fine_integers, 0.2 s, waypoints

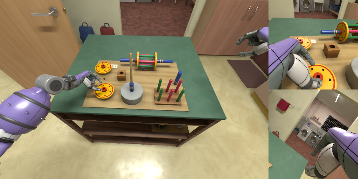R 597 -411 274, 55 15 -82, 79 21 57, 17, tips 15 24 124, 15 69 125, 6 44 74, -10 40 66. L 528 208 78, 7 -60 -80, -99 -11 -1, 23, tips 15 -21 124, 15 -73 126, 6 -44 74, -10 -40 66. Base. Head 3 53. Camera 159 4 549, 60 3 -80, 5 -100 0
59681,-41120,27407,16440,21335,6724,1747,1470,2406,12445,1501,6916,12533,611,4390,7439,-974,4007,6631,52770,20756,7826,19625,-17599,6670,2260,1501,-2089,12428,1539,-7321,12572,645,-4377,7364,-990,-3991,6607,0,0,0,513,9315

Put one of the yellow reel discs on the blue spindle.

59668,-41135,27431,16398,21333,6783,1782,1450,2380,12448,1476,6954,12535,597,4392,7366,-973,4007,6649,52772,20557,7338,19659,-17582,6671,2270,1513,-2083,12430,1536,-7310,12569,642,-4400,7364,-989,-3983,6575,-22,36,2,466,9302
